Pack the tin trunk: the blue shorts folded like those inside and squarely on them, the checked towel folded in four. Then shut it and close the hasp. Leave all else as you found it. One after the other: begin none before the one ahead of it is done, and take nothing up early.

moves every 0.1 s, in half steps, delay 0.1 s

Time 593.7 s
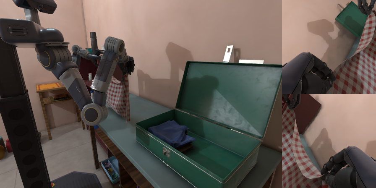C516 R473531466507591541514458590000t516547621i526553625m504554625r487547622l472550609e448565401 L419531542542591494410542515000t515449620i522445625m504448624r487451621l472449609e358569547

R463470474509500500500 L461472475498500492500e465490524
R476482483506500499500 L474482484499500494500e476494514
L490494494e491498504
hold
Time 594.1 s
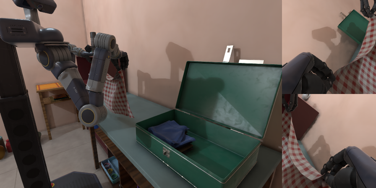C516 R467526462508588547514453587000t516547621i526553625m504554625r487547622l472550609e446565399 L413526538547588493413547514000t515449620i522445625m504448624r487451621l472449609e353568551

R500500500
hold
hold
R496498497 L495498498
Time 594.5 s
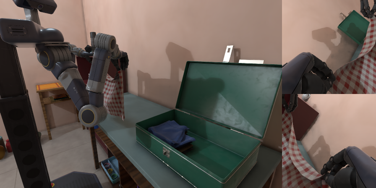C516 R468526462508588546514453587000t516547621i526553625m504554625r487547622l472550609e446565399 L413526538547588493413547514000t515449620i522445625m504448624r487451621l472449609e353568551

R496498497
hold
hold
hold
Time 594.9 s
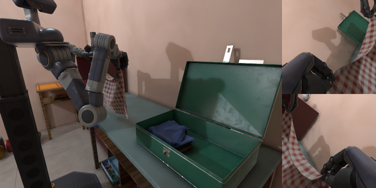C516 R467526462508588546514453587000t516547621i526553625m504554625r487547622l472550609e446565399 L413526538547588493413547514000t515449620i522445625m504448624r487451621l472449609e353568551

hold
hold
hold
hold
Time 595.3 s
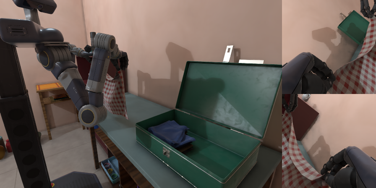C516 R467526462508588546514453587000t516547621i526553625m504554625r487547622l472550609e446565399 L413526538547588493413547514000t515449620i522445625m504448624r487451621l472449609e353568551

hold
hold
hold
hold
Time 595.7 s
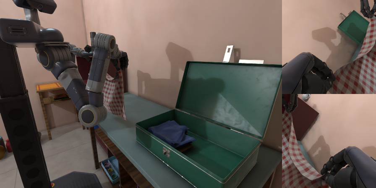C516 R467526462508588546514453587000t516547621i526553625m504554625r487547622l472550609e446565399 L413526538547588493413547514000t515449620i522445625m504448624r487451621l472449609e353568551

R497522499498500501500e479510494 L497522499499500503500e481516480
R497544499494500501500e460522491 L497546499500500504500e465530461
R498550501494500501500e460524500 L500550500501500506500e473530453
R502546504492500502500 L504546503502500508500
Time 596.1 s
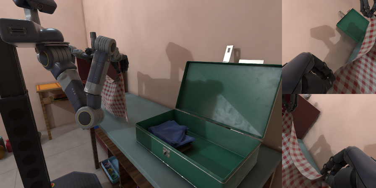C516 R467533462507590544514456589000t516547621i526553625m504554625r487547622l472550609e440569398 L413534538544590493411544514000t515449620i522445625m504448624r487451621l472449609e348573544

R514544511489500501500 L514544511502500508500
R525542519489500501500 L527542518503500510500
R532540524489500501500 L533538522503500510500
R533536526491500500500 L534536524503500510500
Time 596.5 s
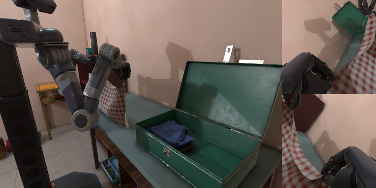C516 R471542465506593537515462591000t516547621i526553625m504554625r487547622l472550609e438571401 L417542541538592494409538515000t515449620i522445625m504448624r487451621l472449609e348575538

R530534525491500500500 L531534523503500510500
R529532524491500500500 L531532523502500508500
R531530523492500502500 L533530522502500508500
R532528524492500502500 L534528524502500508500
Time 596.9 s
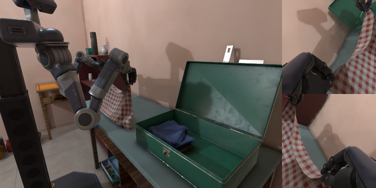C516 R479550470505595531515469594000t516547621i526553625m504554625r487547622l472550609e440571403 L425550546531595495406531515000t515449620i522445625m504448624r487451621l472449609e350575539

R533526526491500500500 L535528525502502508500
R536526527491500500500 L536526527502500508500
R536526527491500500500 L535526525504500507500
R536524527491500500500 L536526524504500507500
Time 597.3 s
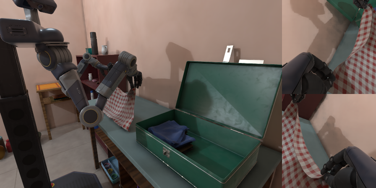C516 R487557476503597524514476596000t516547621i526553625m504554625r487547622l472550609e445568405 L433557552524597496404524516000t515449620i522445625m504448624r487451621l472449609e353573543

R536524527491500500500 L537524526502500508500
R536524527493500499500 L537524526502500508500
R536526527493500499500 L537524526502500508500
R536526527492500502500 L536524524502500508500
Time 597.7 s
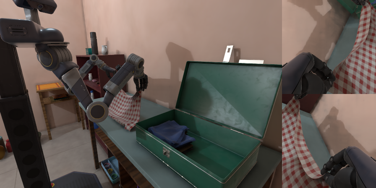C516 R495562482503598517514483597000t516547621i526553625m504554625r487547622l472550609e451565408 L441563558517598497403517517000t515449620i522445625m504448624r487451621l472449609e357570547

R536524527492500502500 L535526525503500505500
R534524528496500500500 L535526525502500504500
R533526526496500500500 L536524524502500504500
R535526525496500500500 L535524525503500505500
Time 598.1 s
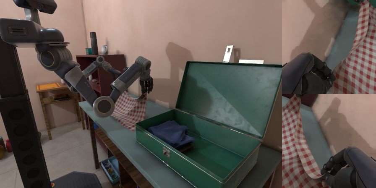C516 R503569488501599512514488598000t516547621i526553625m504554625r487547622l472550609e456561412 L449569564512599497402512517000t515449620i522445625m504448624r487451621l472449609e362566550

R536524527495500498500 L536524527503500505500
R536524527495500498500 L536526527500500504500
R536524527496500500500 L536526524500500504500
R535524525496500500500 L536524524502500504500
